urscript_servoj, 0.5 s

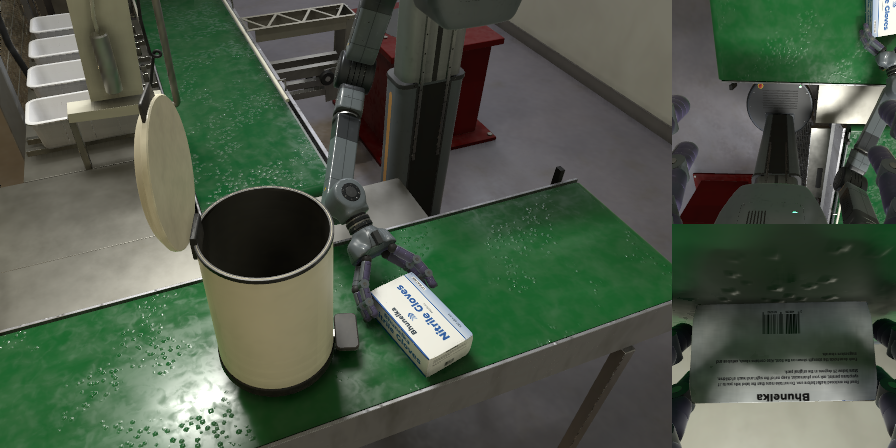R joints -16 9 25 81 -98 36 7, 595 -431 889, 85 16 -50, -19 98 0, 144, tips 22 -81 176, 22 82 176, -22 81 176, -22 -81 176. L joints 145 25 -111 89 -41 97 -32, 452 -23 1556, 0 0 -100, 0 -100 0, 151, tips 22 88 176, 22 -88 176, -22 -88 176, -22 88 176. Torso joints 868. Camera 1318 -864 1864, -69 27 -67, 36 93 0
servoj([-0.2868, 0.1511, 0.4368, 1.4107, -1.7101, 0.6286, 0.1136]) # right
rq_move(12) # right
set_thumb([0.022, -0.081, 0.176]) # right
set_index([0.022, 0.082, 0.176]) # right
set_middle([-0.022, 0.081, 0.176]) # right
set_ring([-0.022, -0.081, 0.176]) # right
servoj([2.5356, 0.4348, -1.9440, 1.5570, -0.7228, 1.6960, -0.5634]) # left
rq_move(0) # left
set_thumb([0.022, 0.088, 0.176]) # left
set_index([0.022, -0.088, 0.176]) # left
set_middle([-0.022, -0.088, 0.176]) # left
set_ring([-0.022, 0.088, 0.176]) # left
set_torso([0.868])

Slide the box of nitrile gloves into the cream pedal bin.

servoj([-0.2880, 0.1514, 0.4366, 1.4122, -1.7115, 0.6284, 0.1159]) # right
rq_move(44) # right
set_thumb([0.022, -0.072, 0.176]) # right
set_index([0.022, 0.071, 0.176]) # right
set_middle([-0.022, 0.072, 0.176]) # right
set_ring([-0.022, -0.073, 0.177]) # right
